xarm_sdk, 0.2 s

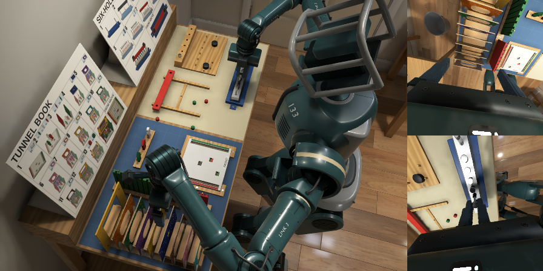R 305 -267 906, 0 1 -100, -100 1 0, 12. L 384 372 1084, -1 0 -100, 0 -100 0, 110. Base. Camera 223 770 2067, 11 -53 -84, -97 -26 4
right.set_servo_cartesian([304.8, -267.2, 905.8, -179.9, 0.6, -90.6])
right.set_gripper_position(95)
left.set_servo_cartesian([384.3, 372.1, 1083.6, -180.0, 0.7, -0.1])
left.set_gripper_position(850)
base.move(0.0, 0.0, 0.0)

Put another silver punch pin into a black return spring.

right.set_servo_cartesian([304.7, -267.1, 897.2, -179.9, 0.7, -90.6])
right.set_gripper_position(2)
left.set_servo_cartesian([384.6, 372.0, 1083.4, -180.0, 0.7, -0.1])
base.move(-0.1, -0.1, 0.0)
